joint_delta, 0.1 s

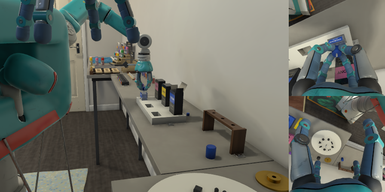R joints 104 56 -55 121 123 -102 5, 294 -140 324, 0 0 -100, 0 100 0, 126, tips 0 -73 123, 72 0 123, 0 72 123, -72 0 123. L joints 34 119 -68 102 -64 56 125, 264 634 86, 0 -1 -100, -72 69 -1, 16, tips 0 14 124, 14 0 123, 0 -15 124, -15 0 123. Torso joints 468. Base. Camera 424 -423 321, -14 96 -25, 99 15 1

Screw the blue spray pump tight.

R499500500501499500500500 L526500476503496500236484t500482489i477500485m500526484r524500485 B500500500
